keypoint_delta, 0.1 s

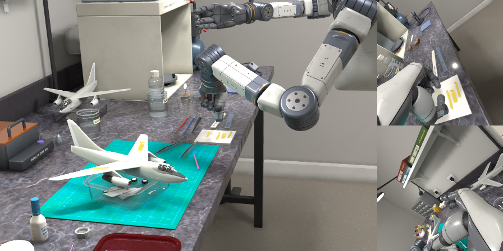R 75 178 1556, -25 -2 -97, -97 0 25, 96, tips 15 -12 123, 21 106 124, 4 106 125, -13 107 122, -28 104 102. L 69 453 1385, -1 100 2, -11 2 -99, 6, tips 17 -32 106, 18 -62 108, 7 -44 74, -10 -40 66, -21 -39 60. Camera 505, -1 32 95, 100 4 0

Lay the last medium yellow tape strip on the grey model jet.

R500500500 L506519513505500503505500494t500501500i500500500m500500500r500500500l500500500
